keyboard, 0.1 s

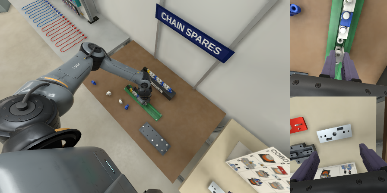R 464 734 -288, 0 100 0, -68 0 73, 94. L -5 861 293, 0 100 0, 71 0 70, 18. Base. Head 47 69. Camera 921, 0 93 36, 100 0 0

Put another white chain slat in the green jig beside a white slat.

L> a2 f4 w1 x18
